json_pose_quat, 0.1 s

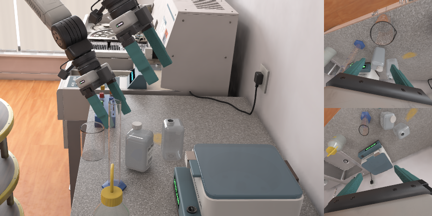R 749 -403 345, 54 -20 -82, 34 94 0, 110. L 654 -250 146, 50 -27 -82, 48 88 0, 88. Camera 667 -1290 672, 10 90 -43, 100 -8 6
{"right": {"position": [0.749, -0.403, 0.345], "rotation": [0.297, 0.165, 0.939, -0.052], "gripper": 0.110}, "left": {"position": [0.654, -0.250, 0.146], "rotation": [0.291, 0.236, 0.924, -0.074], "gripper": 0.088}}

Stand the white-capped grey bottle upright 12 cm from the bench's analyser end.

{"right": {"position": [0.748, -0.403, 0.346]}, "left": {"position": [0.661, -0.255, 0.137], "rotation": [0.290, 0.232, 0.926, -0.073]}}
